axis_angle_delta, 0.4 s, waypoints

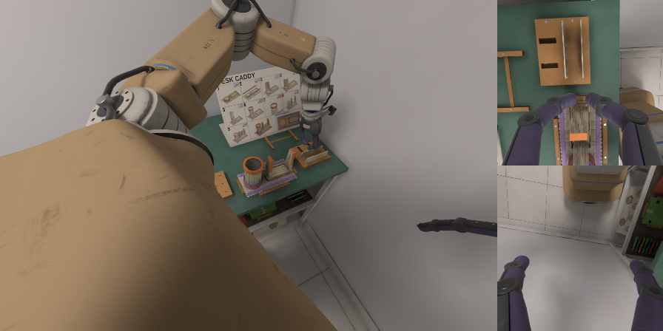R 399 -93 267, 0 0 -100, 0 100 0, 126, tips 0 -74 146, 0 74 147. L 482 338 136, 22 -3 -97, -13 -99 0, 11, tips 0 15 145, 0 -12 145. Base. Head 59 52. Camera 59 66 585, 31 53 -79, 86 -51 0

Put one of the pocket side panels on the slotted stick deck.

right index: 0.0 0.0 0.0
left position: 6.7 -1.5 -5.8; rotation: 0.35 0.85 0.39 1.1; gripper: 1.4; thumb: 0.0 0.1 0.1; index: 0.0 -0.3 0.2
base: 0.0 0.0 0.0
